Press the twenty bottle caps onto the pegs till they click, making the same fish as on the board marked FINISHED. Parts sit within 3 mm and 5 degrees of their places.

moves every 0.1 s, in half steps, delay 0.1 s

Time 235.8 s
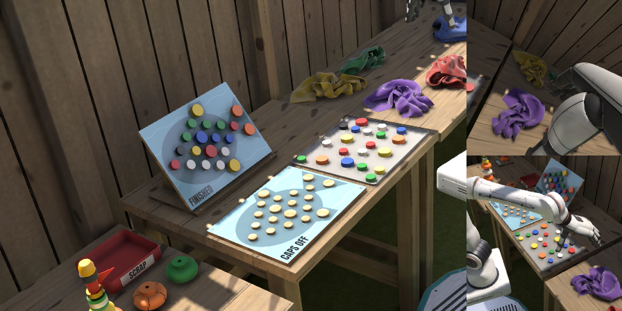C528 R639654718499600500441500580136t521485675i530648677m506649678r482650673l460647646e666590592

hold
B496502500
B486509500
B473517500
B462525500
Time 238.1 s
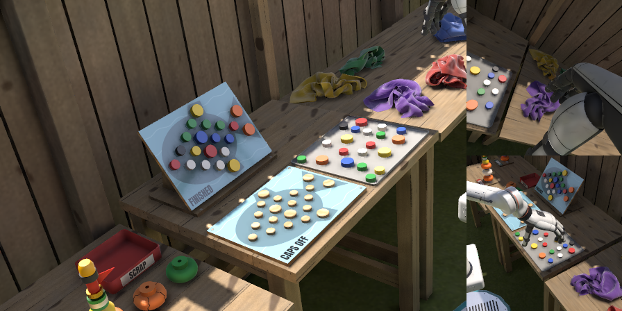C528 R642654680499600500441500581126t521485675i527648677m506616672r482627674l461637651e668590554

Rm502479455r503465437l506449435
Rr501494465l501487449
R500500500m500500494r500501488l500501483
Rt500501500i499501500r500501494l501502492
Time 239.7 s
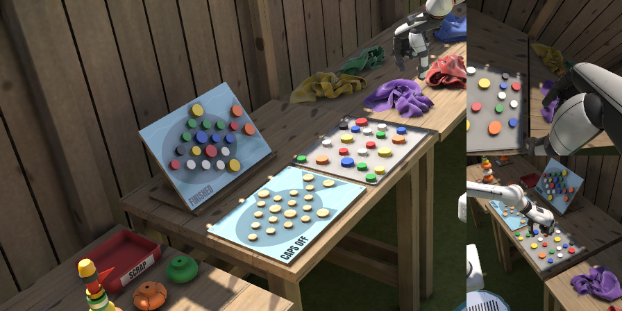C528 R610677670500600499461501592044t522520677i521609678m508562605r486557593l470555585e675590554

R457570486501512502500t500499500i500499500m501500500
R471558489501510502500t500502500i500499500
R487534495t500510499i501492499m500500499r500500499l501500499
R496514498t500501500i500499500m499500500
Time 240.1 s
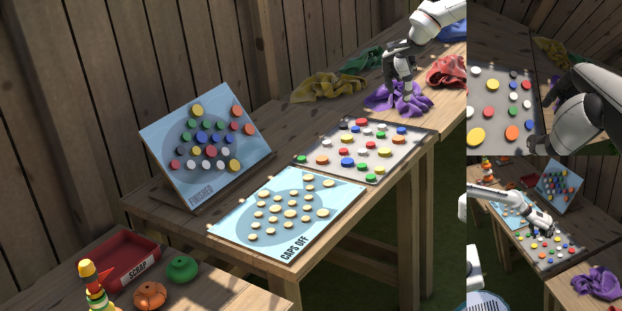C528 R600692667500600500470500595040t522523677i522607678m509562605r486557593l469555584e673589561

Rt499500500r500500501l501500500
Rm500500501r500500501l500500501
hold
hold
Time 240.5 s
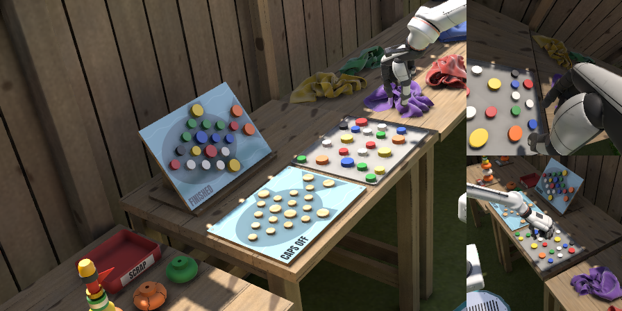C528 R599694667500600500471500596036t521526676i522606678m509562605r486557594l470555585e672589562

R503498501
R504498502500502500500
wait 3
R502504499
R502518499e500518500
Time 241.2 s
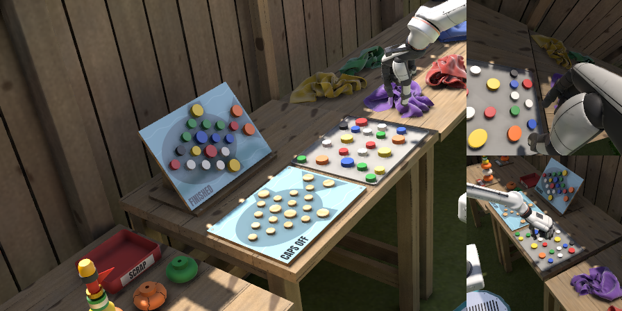C528 R600694667500600500472500596036t521526676i522606678m509562605r486557594l470555585e672589562

R502536499e500536500
R502548499e498544501
R500548500e498542504
R500546500e498540504
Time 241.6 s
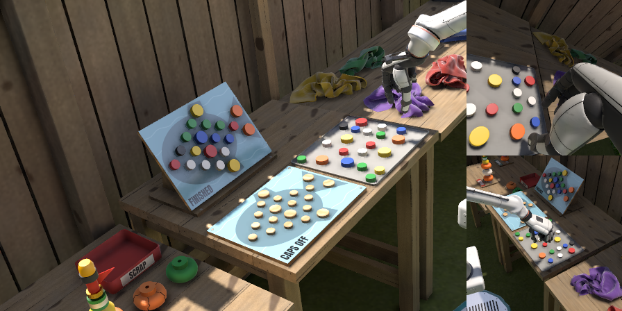C528 R600701667500600500472500596036t521526676i522606678m509562605r486557594l470555585e672595562

R502540499e500540500
R502538499e500540500
R502536499e500540500
R500534500e502540499
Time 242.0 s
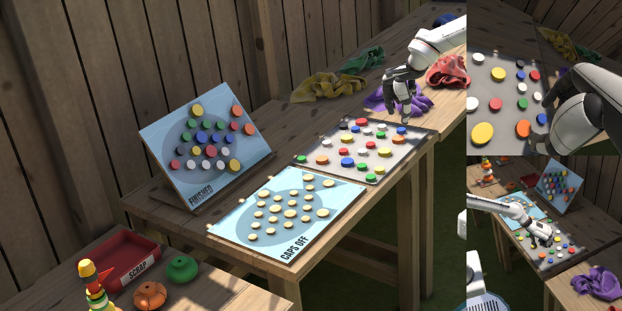C528 R600710667500600500472500596036t521526676i522606678m509562605r486557594l470555585e672604563

R501526502e504542495
hold
hold
hold
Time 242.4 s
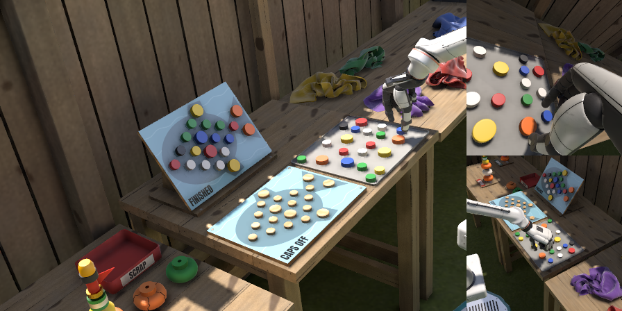C528 R600716667500600500472500596036t521526676i522606678m509562605r486557594l470555585e672611562

R502502499
hold
R502504499
R501518497
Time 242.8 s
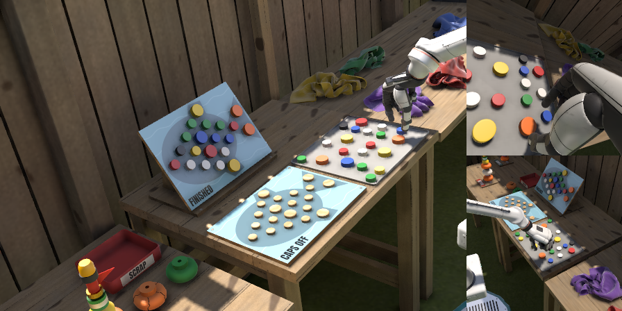C528 R600716667500600500472500596036t521526676i522606678m509562605r486557594l470555585e672611562

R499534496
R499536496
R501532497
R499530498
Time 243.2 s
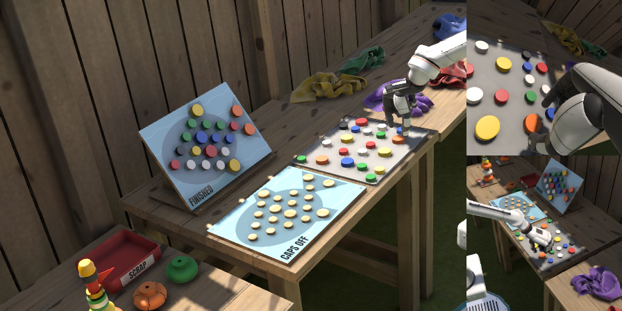C528 R600721667500600500472500596036t521526676i522606678m509562605r486557594l470555585e671611564

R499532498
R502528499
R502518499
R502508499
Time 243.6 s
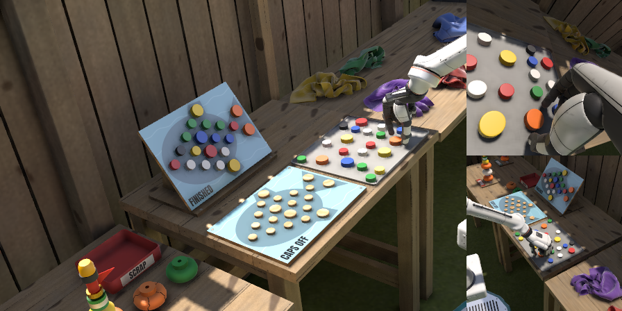C528 R599728667500600500472500596036t521526676i522606678m509562605r486557594l470555585e668611567

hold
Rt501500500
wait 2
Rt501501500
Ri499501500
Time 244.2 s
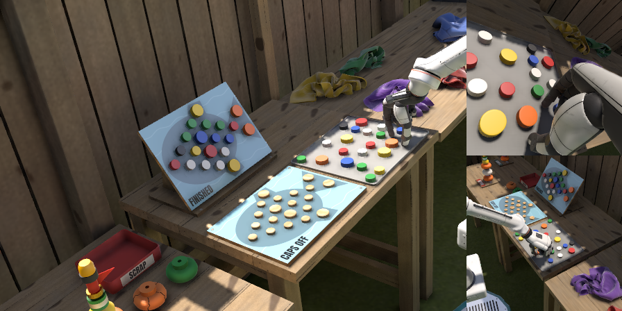C528 R599729666500600500472500596036t521526676i522606678m509562605r486557594l470555585e668611567

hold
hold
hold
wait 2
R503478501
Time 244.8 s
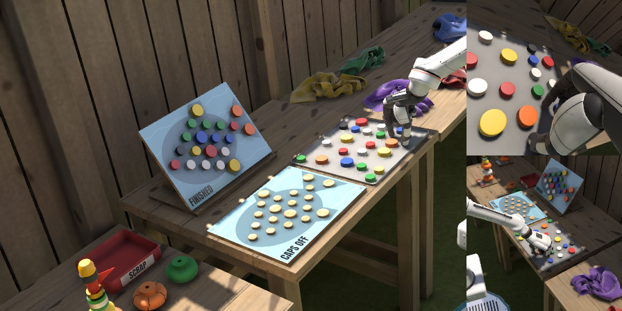C528 R599729666500600500472500596036t521527676i521606678m509562605r486557594l470555585e668611567

R499458498500496500500t501500501
R484460491500484500500
R472480480500470500500t499500500
R471498479499464498500
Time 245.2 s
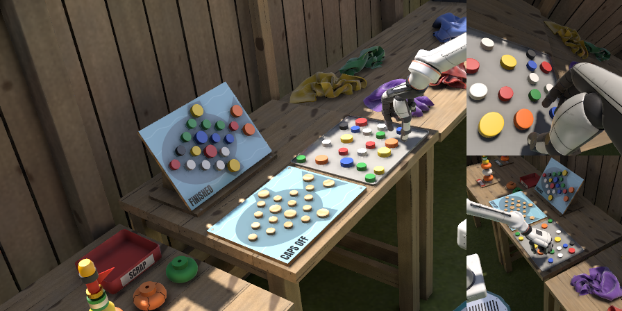C528 R598723666500600500467500594036t522527677i521607678m509562605r486557594l470555585e670611564

R477506484500466500500t499500499
R487506492499478503500
hold
hold
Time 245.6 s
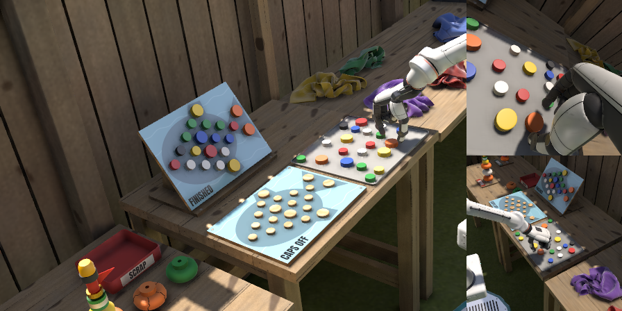C528 R593723662501600501446500584036t521527676i521607678m509562605r486557594l470555585e670611564

hold
R500516500
R501530502
R501530502
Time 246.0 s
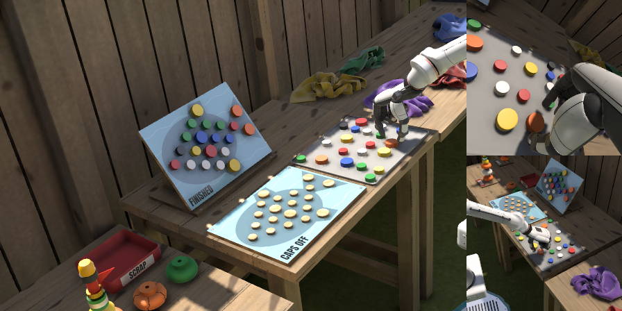C528 R593724662500600500446500584036t521527676i521607678m509562605r486557594l470555585e670611565

R501518502500500500500
R502508499
hold
hold
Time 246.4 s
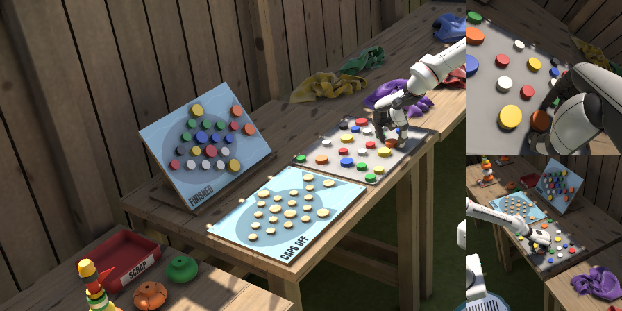C528 R593729663500600500446500584036t521527676i521606678m509562605r486557594l470555585e668611567

Ri500499500
hold
Rt500505500i500494500
R502500499t500511500i500489500
Rt500511500i500488500
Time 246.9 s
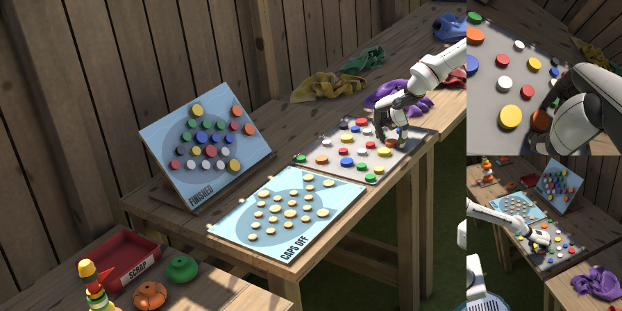C528 R593729663500600500446500584035t521527676i521606678m509562605r486557594l470555585e668611567

Rt501503500i501495499m500500499r500500499l501500499
Rt501508499i502490498m500500496r500500496l501501496
Rt501511498i502487497m500500495
Rm500500495r500500496l501501496
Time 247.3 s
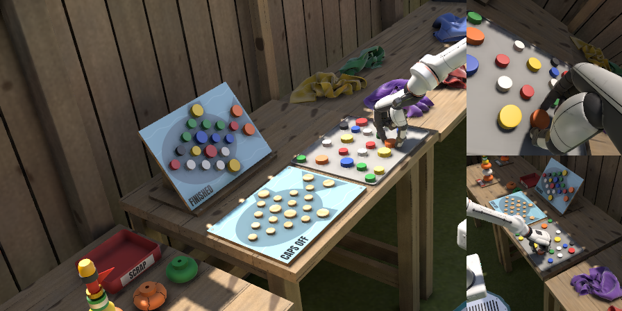C528 R593729662500600500446500584019t522537676i522595677m509562603r486557591l470556582e668611567

Rm500500495r500500496l501501496
Rt501511497m500500496r500500496
Rt501512497m500500496r500501496l500501497
Ri501490498m500500496r500501496l500501497
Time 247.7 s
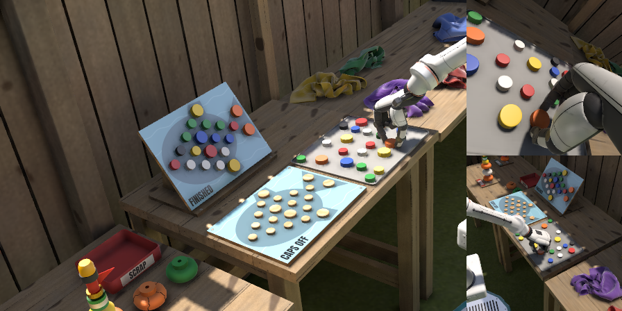C528 R593729662500600500446500584018t522538676i522594677m509562597r486557587l470557578e668611567

hold
R503490501m500500496r500501496l500501497
R503472501
R490460492500498500500t500510498m500501497r499501497l500501497
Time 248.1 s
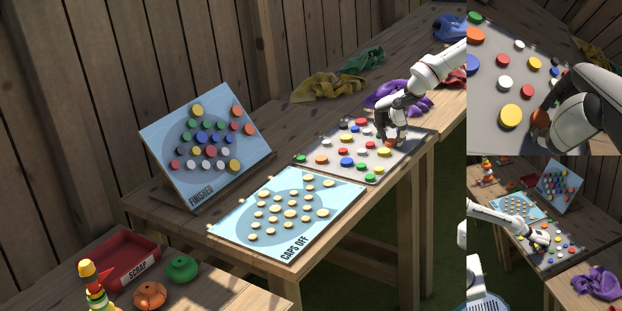C528 R593728662500600500446500584018t522539676i522594678m509562593r486558583l470558575e668611567

R470462474500494500500
R451470456500490500500m500502498r499502499
R436474444500488500500
R427478438500488500500
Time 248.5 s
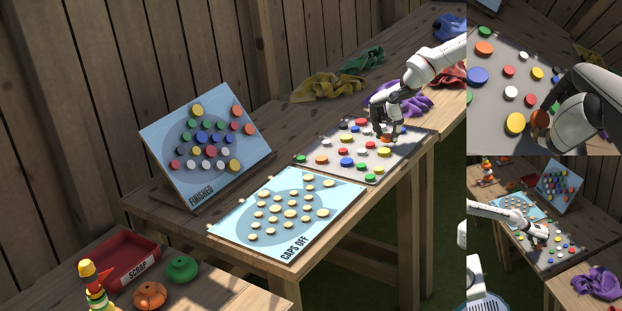C528 R586720656500600501442500581019t521539676i522594677m509564589r486560580l469559572e672611563

R426484437498488501500
R426490434498486501500
R426492434498486501500
R425494435497486502500
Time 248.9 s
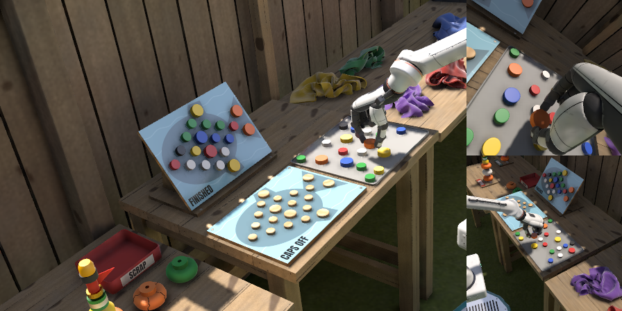C528 R572717644501600501435500576019t521539676i522594677m509564589r485560580l469559572e671611565

R425496435497486502500
R425498435498486501500
R426500434498488501500
R428504436497488502500
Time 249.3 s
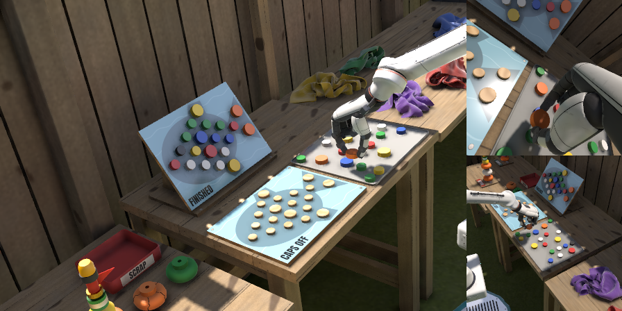C528 R555716630501600501428500569019t521539676i522594677m509564589r485560580l469559572e667611568

R428508436498486504500
R435508443499488503500
R447510454498490501500
R467508472
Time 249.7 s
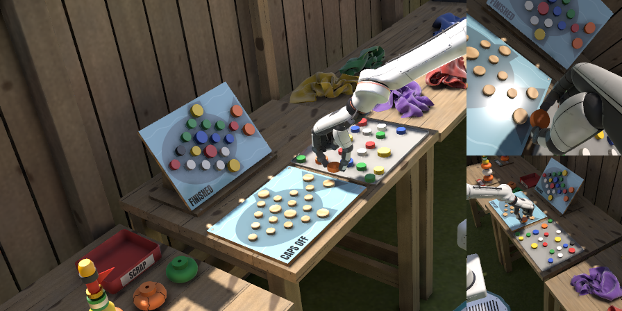C528 R540718617501600501422500563019t521539676i522594677m509564589r485560580l469559572e658611570

R488504489498496504500
hold
hold
hold
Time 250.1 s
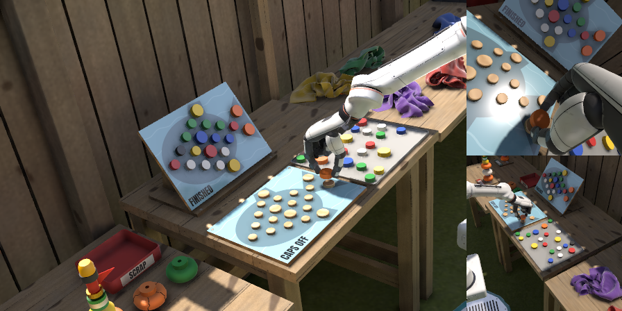C528 R535719613500600500420500560019t521539676i522594677m509564589r485560580l469559572e655612571

R506506498
R508514497
R506520498
R504524499
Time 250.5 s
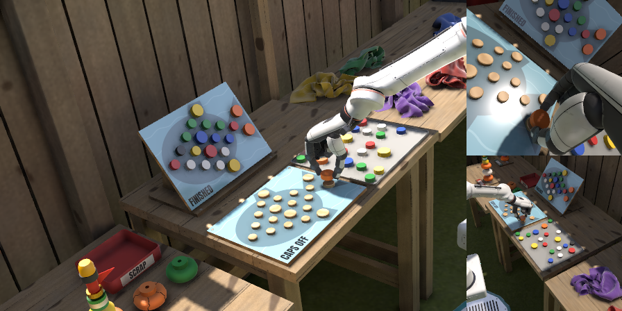C528 R536721612500600500420500560019t521539676i522594677m509564589r485560580l469559572e655612571

R503528501
R502526499
R503516501
R503504501500500500500
